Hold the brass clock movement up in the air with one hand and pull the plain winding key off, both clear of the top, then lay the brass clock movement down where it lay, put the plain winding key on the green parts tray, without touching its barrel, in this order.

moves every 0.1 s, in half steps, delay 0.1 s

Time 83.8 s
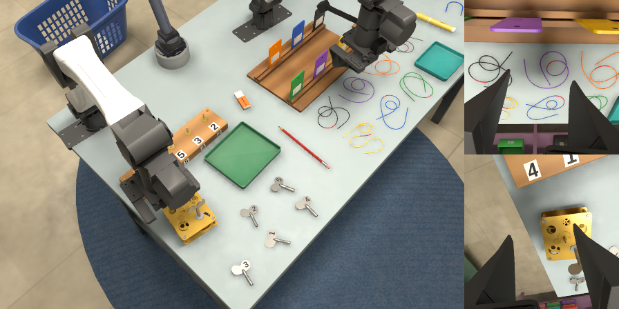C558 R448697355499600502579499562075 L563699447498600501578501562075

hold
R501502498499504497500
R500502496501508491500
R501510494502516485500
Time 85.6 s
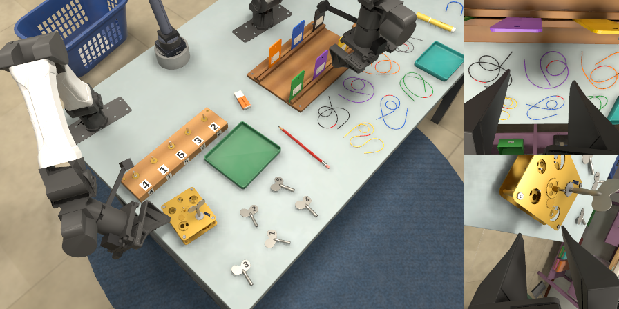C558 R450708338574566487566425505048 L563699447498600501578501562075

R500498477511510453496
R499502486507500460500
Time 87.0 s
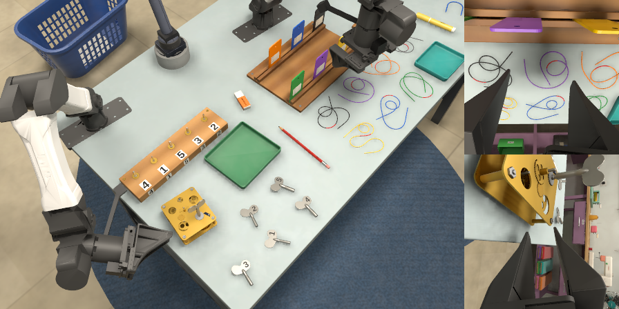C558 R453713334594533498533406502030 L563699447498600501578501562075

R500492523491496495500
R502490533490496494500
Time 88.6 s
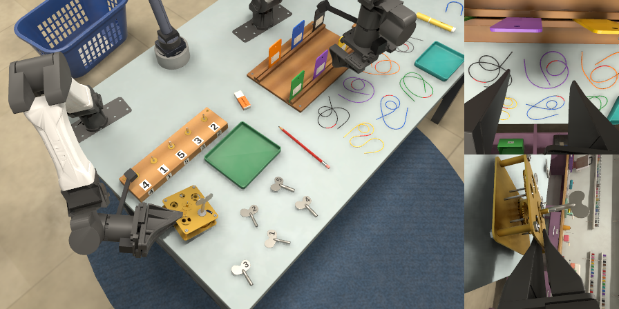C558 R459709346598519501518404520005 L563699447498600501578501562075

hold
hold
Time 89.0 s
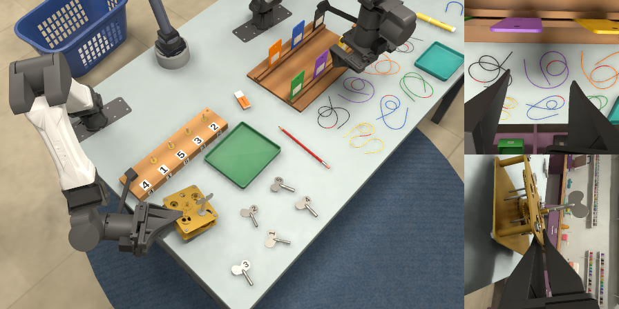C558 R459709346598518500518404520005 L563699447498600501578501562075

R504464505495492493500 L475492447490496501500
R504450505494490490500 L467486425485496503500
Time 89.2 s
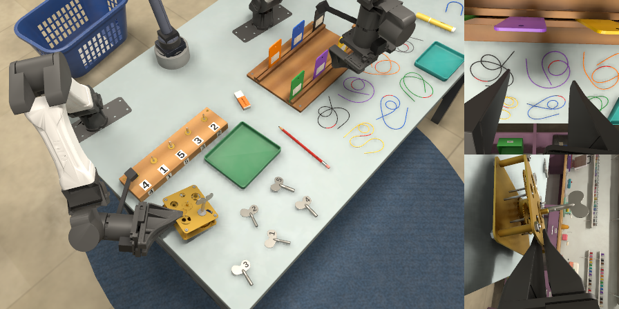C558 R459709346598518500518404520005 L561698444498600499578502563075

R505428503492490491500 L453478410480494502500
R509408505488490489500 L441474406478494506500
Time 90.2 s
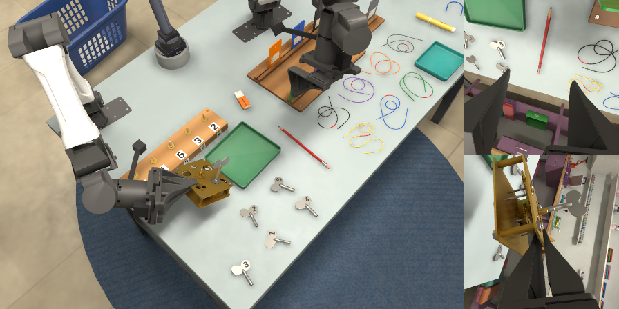C558 R472688360597523508517411542006 L528682407486593467570533563070

R541436586462476490500 L385452443485500522500
R531446578468478488500 L383452451487502523500
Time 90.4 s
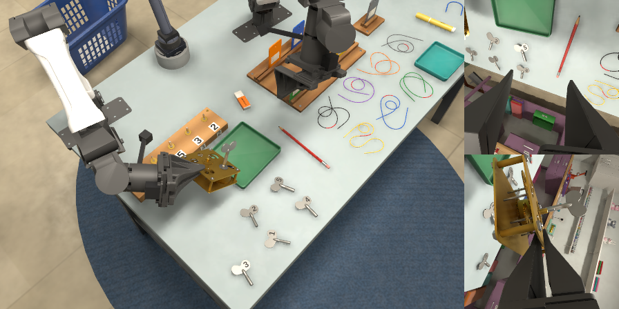C558 R476685367596525511516416552006 L518677401481590462568540561068

R523452560472482488500 L389458457488502521500
R518456545479486488500 L402470462492502518500
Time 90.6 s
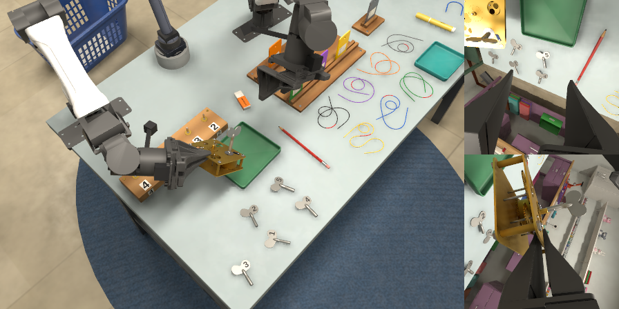C558 R478684372596525513513419558006 L510673398476588458566546560068

L426490469494502515500
R507458516486490488500 L447504472497502510497
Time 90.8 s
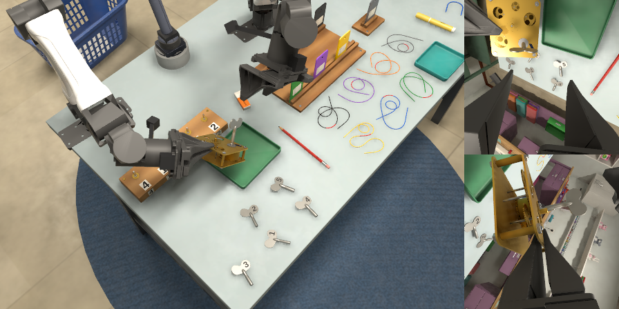C558 R479683376595527515512422561006 L501670394471585456563551558068

R506458510 L466520478500502507497
L482528483504500505500
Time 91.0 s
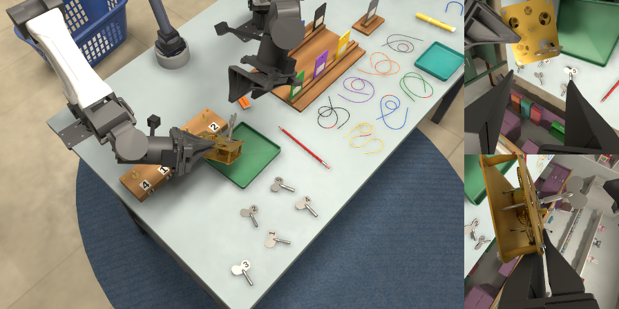C558 R479684377595527515512423562005 L495670392468583454562555556065

L488522489
L491516495
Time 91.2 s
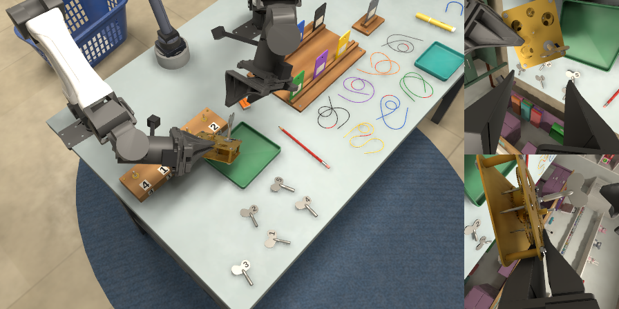C558 R479684377595528515512423562005 L495671390468583454561555557065

hold
hold
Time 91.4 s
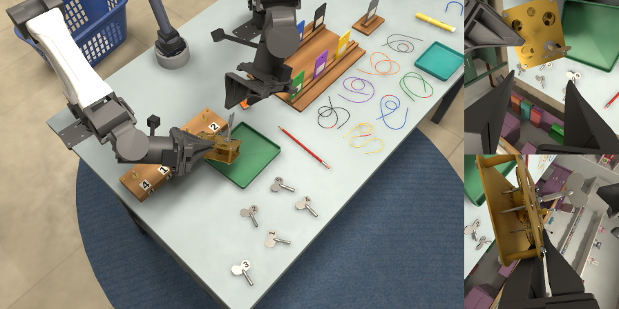C558 R479684377595528515512423562005 L494671390468583454561555557065

L495498501500498504500
L497490505499494509500
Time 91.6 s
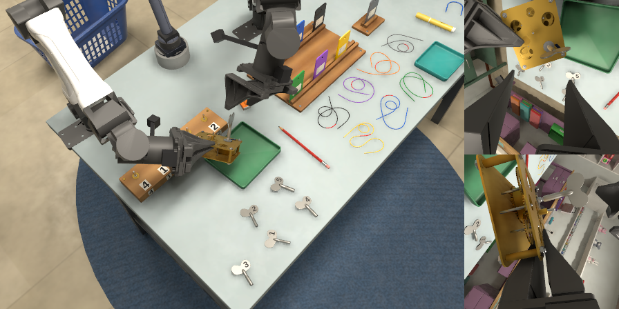C558 R479684377595528515512423562005 L495672390468583454561555557065

L496494507500486516500
L496498507500480523500
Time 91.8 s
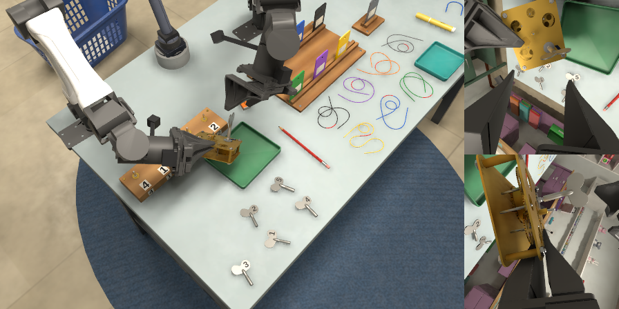C558 R479684377595528515512423562005 L495672390467583455559556558065

L499504509502472533500
L501506510501468538500
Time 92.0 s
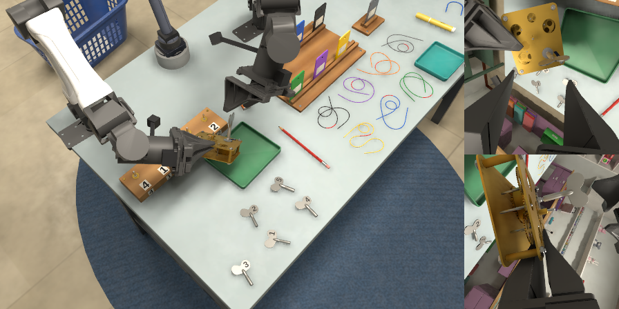C558 R479684377595528515512423562005 L494674391463581454550559564065

L500510512504470537500
L497512512504474533500
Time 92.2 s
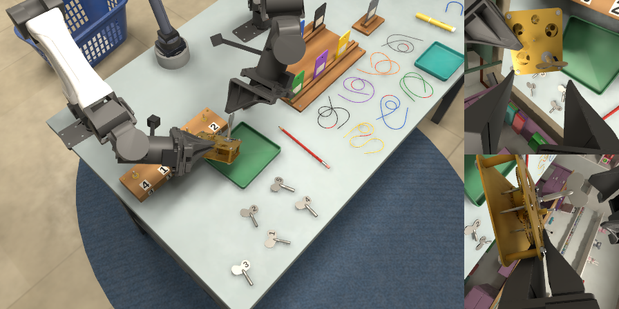C558 R479684377595528515512423562005 L494676392459577451535563569065

L496508511502480524500
L498504511502486517500
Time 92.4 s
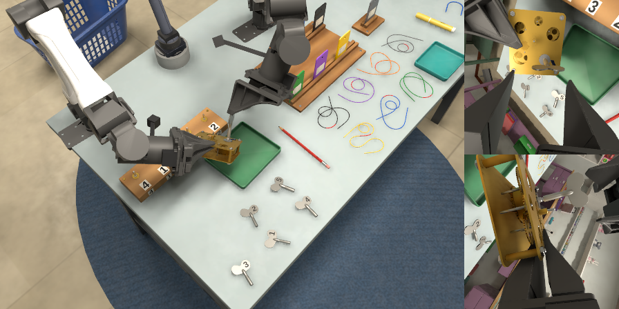C558 R479684377595528515512423562005 L493678392456574449523565573065

L500496507
hold
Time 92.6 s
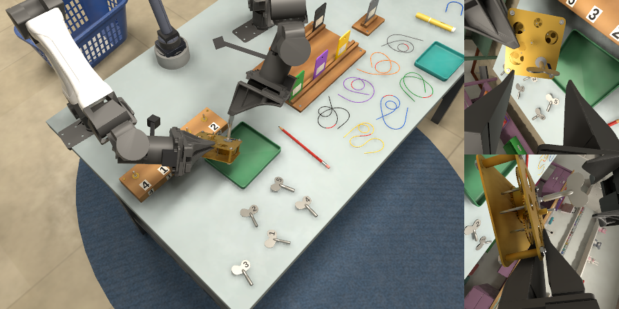C558 R479684377595528515512423562005 L493679393454572448518565574065

hold
hold
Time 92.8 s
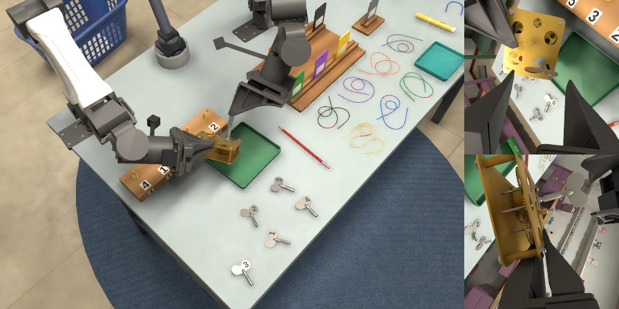C558 R479684377595528515512423562005 L493680393454572448517564574065

L500498500498500503500
L498508496500500504500
L495518493
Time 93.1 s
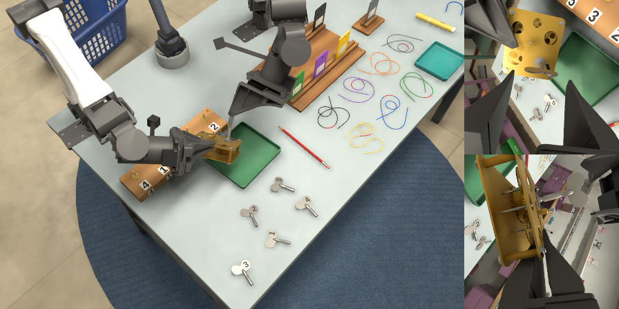C558 R479684377595528515512423562005 L493680393454572448517565574065

L493528489502500504496
L489536487
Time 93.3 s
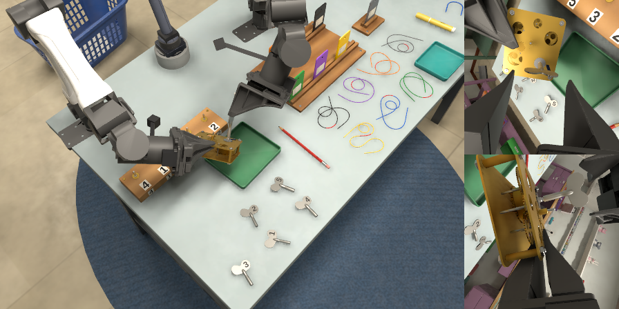C558 R479684377595528515512423562005 L492681392454571447517566574063

L486540488505500503497
L484538488504500500500
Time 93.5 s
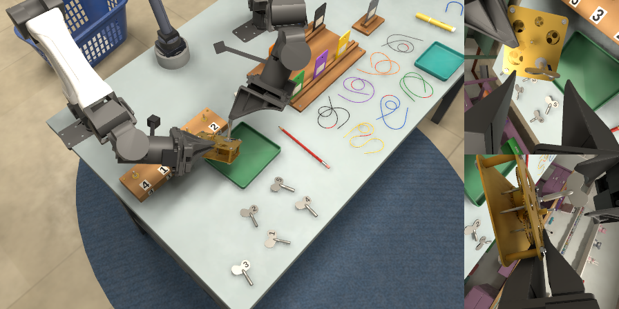C558 R479684377595528515512423562005 L492683391454571447516565574058

L483532490
L485526494
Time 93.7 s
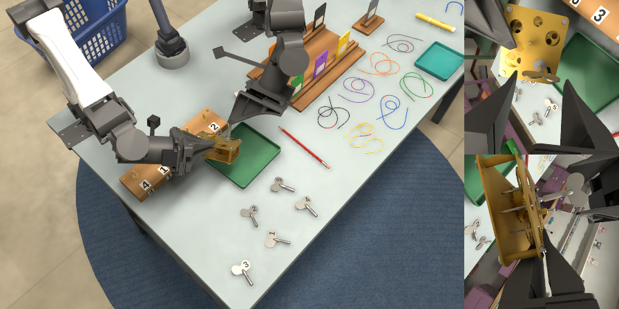C558 R479684377595528515512423562005 L491685390454571448517565574058

L490522497
L495520497
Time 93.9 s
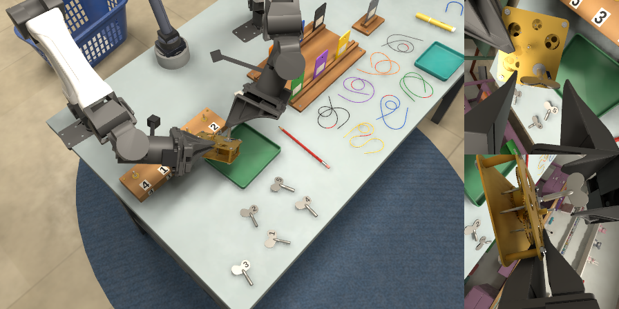C558 R480684377595528515512423562005 L490686389453571448517565574058

hold
hold
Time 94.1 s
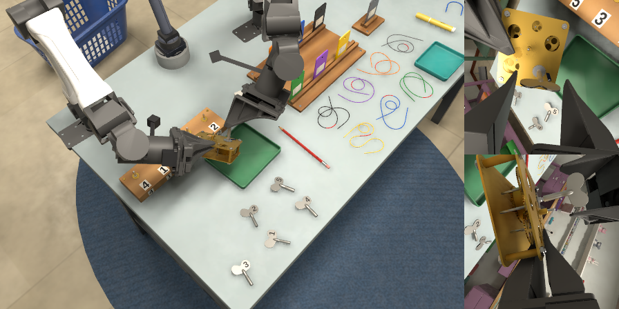C558 R479684377595528515512423562005 L490686389453571448517565574058

L498518499504498500460
L498518499504498500460
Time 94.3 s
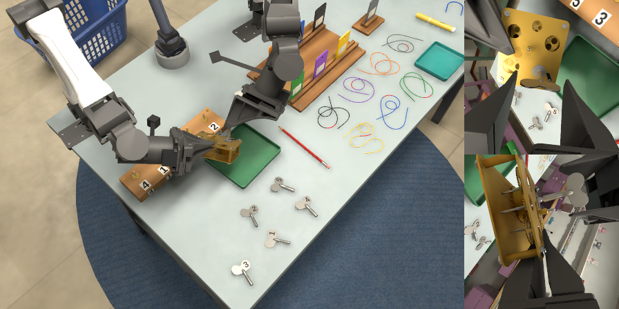C558 R479684377595528515512423562005 L490686389453571448517565574056

L497518501503500499460
R506452506490494485500 L497518501504500498490
